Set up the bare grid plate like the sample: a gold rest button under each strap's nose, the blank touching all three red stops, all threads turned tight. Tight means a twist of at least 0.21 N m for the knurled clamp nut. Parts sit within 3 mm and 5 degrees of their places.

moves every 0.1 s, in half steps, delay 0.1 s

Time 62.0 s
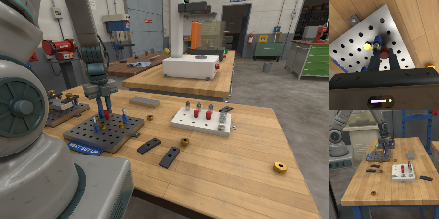C525 R439573394500600500574500568019e449439349

R500510500500500500510
R500506500
hold
hold
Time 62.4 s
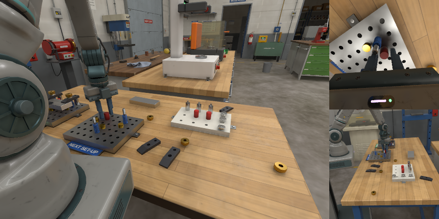C525 R439574394500600500574500568029e449440350

R500496500
R500480500
R504460500
R523436500
R548422497
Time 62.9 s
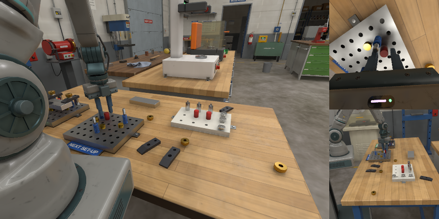C525 R439569394500600500574500568029e450436344

R585432498
R614452497500500500503
R633474497
R638482497500500500504
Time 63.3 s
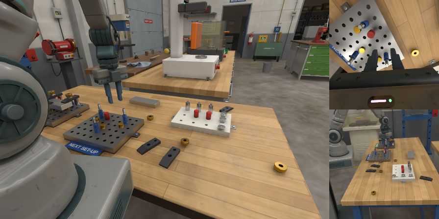C525 R457557394500600500574500568032e459431335

R637490495
R638494497
R640498496
R640502496
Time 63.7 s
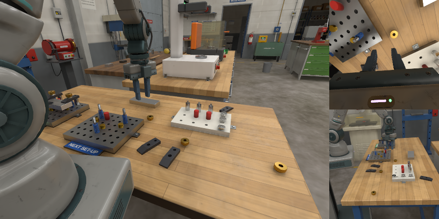C525 R484555393500600500574500568033e471433334

R638506497
R637512495
R638516497
R635522496
